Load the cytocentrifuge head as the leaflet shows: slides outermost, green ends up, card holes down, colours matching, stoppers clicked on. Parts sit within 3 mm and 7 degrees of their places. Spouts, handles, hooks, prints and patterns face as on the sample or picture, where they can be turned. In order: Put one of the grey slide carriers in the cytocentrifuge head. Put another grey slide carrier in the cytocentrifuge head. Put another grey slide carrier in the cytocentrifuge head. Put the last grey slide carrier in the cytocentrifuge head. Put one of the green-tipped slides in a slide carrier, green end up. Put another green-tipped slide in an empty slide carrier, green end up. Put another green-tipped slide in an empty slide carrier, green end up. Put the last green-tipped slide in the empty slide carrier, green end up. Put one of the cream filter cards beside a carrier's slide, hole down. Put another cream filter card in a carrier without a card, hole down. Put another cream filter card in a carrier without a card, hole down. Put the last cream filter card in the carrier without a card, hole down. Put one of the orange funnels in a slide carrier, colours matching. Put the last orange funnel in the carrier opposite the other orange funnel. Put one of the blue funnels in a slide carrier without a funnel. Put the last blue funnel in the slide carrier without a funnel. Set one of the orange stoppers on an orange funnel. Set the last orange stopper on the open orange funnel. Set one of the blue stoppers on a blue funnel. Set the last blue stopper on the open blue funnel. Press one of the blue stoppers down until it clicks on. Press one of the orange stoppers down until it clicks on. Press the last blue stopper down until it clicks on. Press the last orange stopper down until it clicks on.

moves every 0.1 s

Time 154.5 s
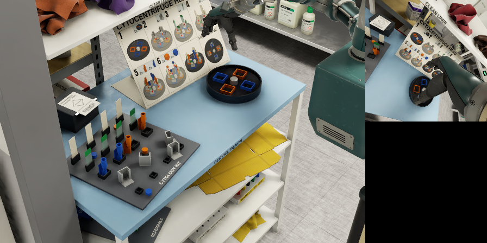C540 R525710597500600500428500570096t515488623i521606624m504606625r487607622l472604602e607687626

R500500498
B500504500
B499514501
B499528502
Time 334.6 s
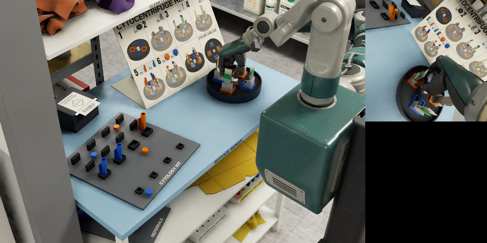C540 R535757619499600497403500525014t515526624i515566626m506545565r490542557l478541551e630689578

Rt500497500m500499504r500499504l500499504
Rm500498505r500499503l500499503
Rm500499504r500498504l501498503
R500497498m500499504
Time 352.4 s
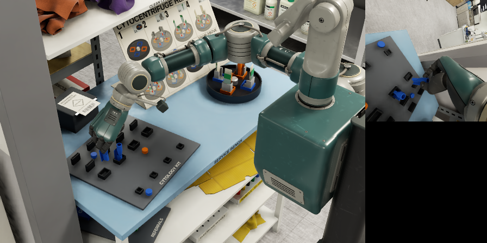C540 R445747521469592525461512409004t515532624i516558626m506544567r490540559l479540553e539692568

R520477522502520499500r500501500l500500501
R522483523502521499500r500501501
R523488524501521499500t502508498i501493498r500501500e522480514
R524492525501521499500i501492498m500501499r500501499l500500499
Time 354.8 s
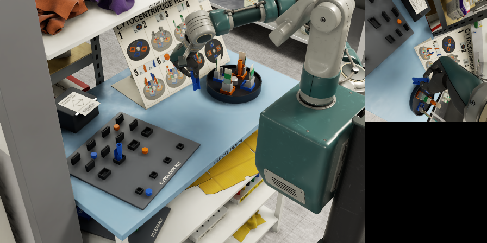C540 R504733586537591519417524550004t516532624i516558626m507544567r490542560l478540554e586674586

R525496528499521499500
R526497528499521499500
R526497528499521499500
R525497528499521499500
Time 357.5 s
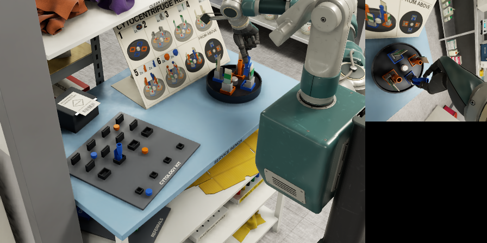C540 R550746628525589462522532592004t516532625i516558626m507544567r490542560l478540554e607682586

R499500500501509494500
R499501499501510493500
R501502498
R504503497
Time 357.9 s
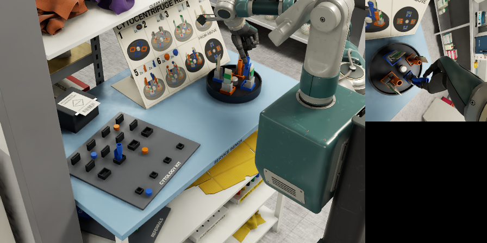C540 R550747628528588461534530589004t515532625i516558626m507544568r490542560l479540555e602682586

R505504498
R503505499
R501504499501500499500
R500503499
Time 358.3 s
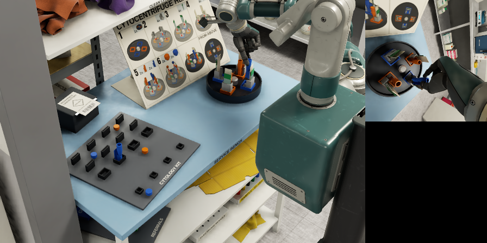C540 R551749628528588461534529590004t515532625i516558626m507544568r490542560l479540555e603683586

R499502498502500499500
R499503496504500498500
R498503495505500497500
R497503494506500497500
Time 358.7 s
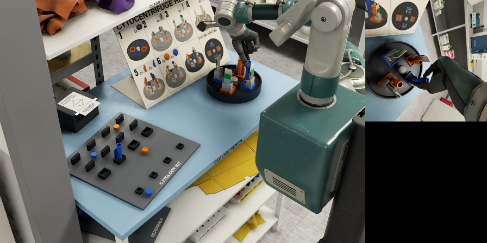C540 R551750627531589466535523591004t515532625i516558626m507544568r490542560l479540555e602683586

R497504494506500497500
R498504494507500497500
R499505495506500497500e493499501
R499505495506500497500
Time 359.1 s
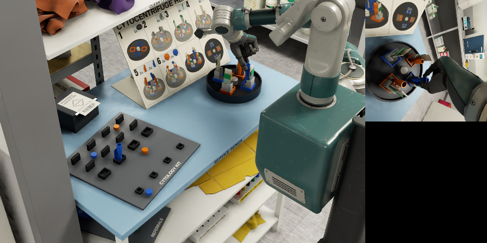C540 R550753626534590473535514593004t515532625i516558626m507544568r490542560l479540555e601683586

R498505496506500497500
R498505496505500497500
R499505497
R500505497
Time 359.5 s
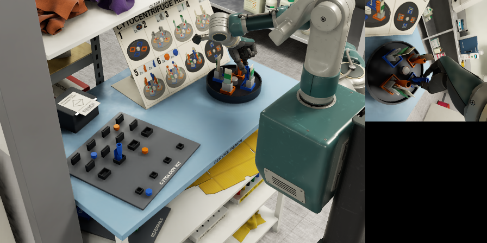C540 R549755625537590478536508593004t515532625i516558626m507544568r490542560l479540555e599684587

R501505498
R501505498501500500500
R500505499
R500504499
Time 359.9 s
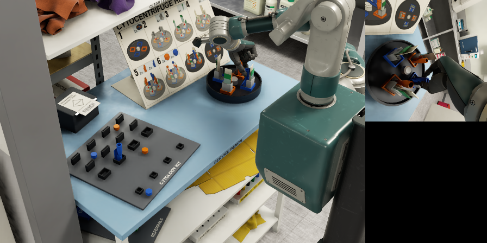C540 R549757625537590479536507593004t515532625i516558626m507544568r490542560l479540555e598685587

hold
hold
hold
Rt501503499i500497499
Rt500501500i500499500
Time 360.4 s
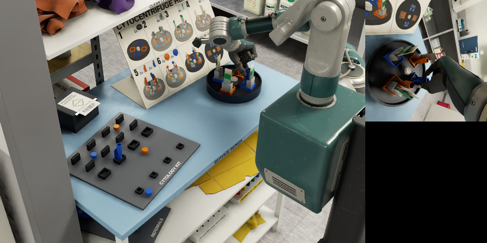C540 R549758625537590479536507593004t515532625i516559626m507544568r490542560l479540555e598685587

Rt500499500i500501500
Rt500498500i500501500
Rt500498500i500502500
Rt500497500i500503500
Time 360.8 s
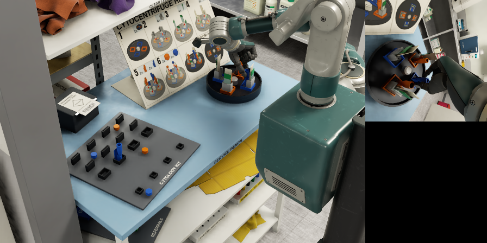C540 R550758625537590479536507593007t515530625i516560626m507544568r490542560l479540555e598685587

Rt500494500i499508500m500500502r500500502l500500501
Ri499509499m500499503r500498503l500500502
Ri499506499m500500505r500499504
Rm500499503r500499503l500500502
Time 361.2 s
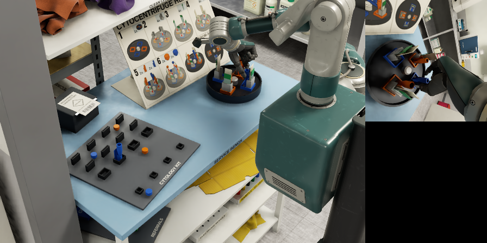C540 R550758625537590479536507593016t515525625i515568625m507543571r490540563l479540556e598685587

Rm500500502
Rm500500502r500500502l500500502
R500498498
R500497498l500499501
R500492498
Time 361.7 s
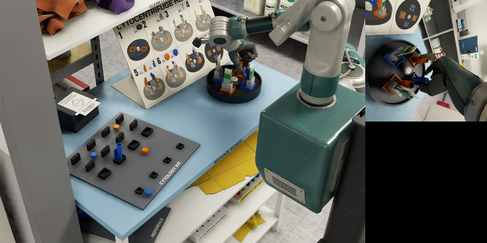C540 R550757625537590479536507593017t515524625i515569625m507543574r490540566l478540559e598685587

R500482499l500499501
R496472495
R487466486501500502500
R475470475502500503500e490488500
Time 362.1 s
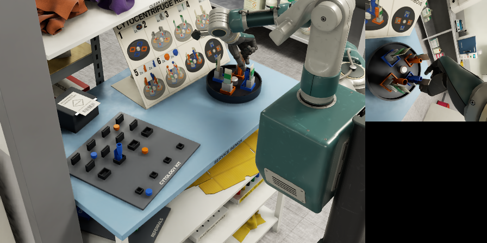C540 R549750624537591479536507593017t515524625i515569625m507543574r490540566l478539559e599682587

R464479466502499504500e482490500
R457490460502499505500l501500500e475494500
R455497457503499505500e469496499
R455500457503499505500e466493498
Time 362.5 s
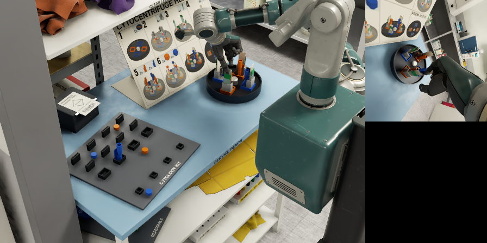C540 R532743609530594483534506594017t515524625i515569625m507543574r490540566l479539560e590679587

R455502456502499505500e461486495
R456503457502499506500e459488493
R456504457503499506500e459492491
R456503457502500506500e457491488
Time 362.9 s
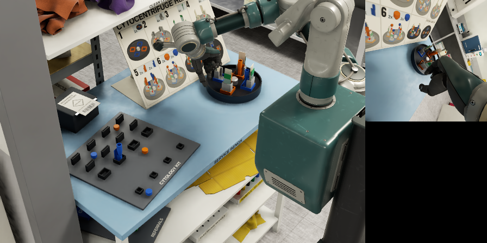C540 R514744593524596487532504594017t515524625i515569625m507543574r490540566l479539560e574674584

R456503457502500505500e454494485
R456503457503499505500e457500484
R456503457503499506500e457505482
R456503457502499506500
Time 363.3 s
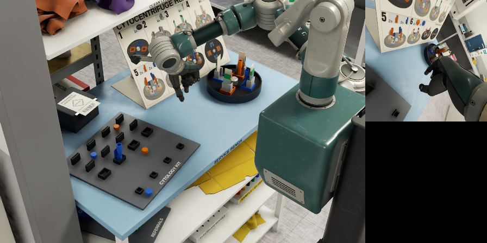C540 R496746576517598491531503595017t515524625i515569625m507543574r490540566l479539560e556673578

R456504457502499506500
R456504457502499506500
R457504457503499505500e460507471
R457503457503499505500e460506467
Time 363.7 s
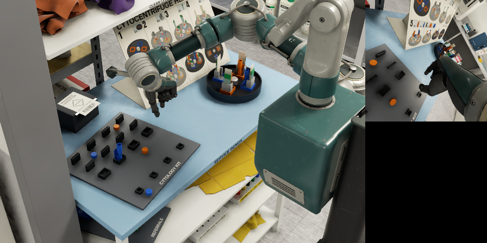C540 R478747560510599495530502595017t515524625i515569625m507543574r490540566l479539560e539676568

R457504457503499505500e461509464
R457505458502499506500e463516463
R458506459502499506500e467526463
R463509463502499506500
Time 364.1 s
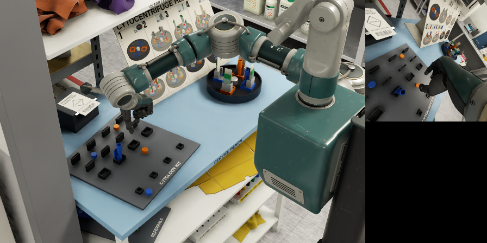C540 R460749543503600498529501596017t515524625i515569625m507543574r490540566l479539560e525682553

R472512471502500504500
R482511482502500503500
R492510491e497525491
R498507498
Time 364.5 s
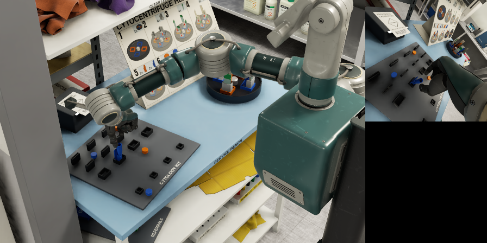C540 R450754535499600501528500596017t515524625i515569625m507543574r490540566l479539560e518689544

R502506501
hold
R501501499
hold
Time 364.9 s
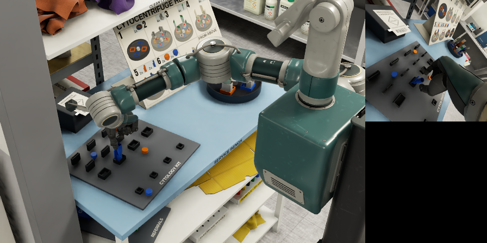C540 R451755535498600500528500596017t515524625i515569625m507543574r490540566l479539560e519693544

hold
hold
R501507499t500506499i500496500e501510499
R500515499t500507499e501517497
R500517500t500506500i500496500e500517496
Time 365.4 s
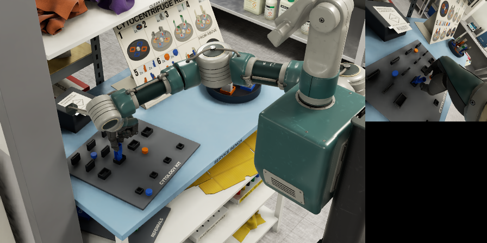C540 R450759535498600500528500596010t515529624i515566625m507543574r490540566l479539560e519696544

R500511499t500504500i500496500
R501505499t500503500i500496500
Rt500504500i500495500
Rt500504500i500495500
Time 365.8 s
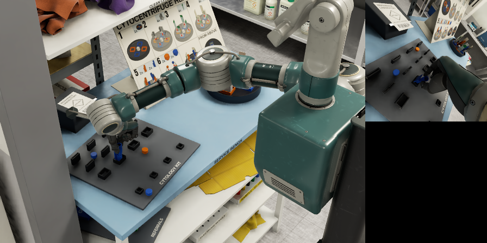C540 R450761535498600500528500596005t515533624i515562625m507543574r490540566l479539560e519698543

Rt500504500i500495500
Rt501503499i501496499
Rt501507497i501493497m500500498r500500498l500500498
R501499499t501510496i502491496m500500497r500500497
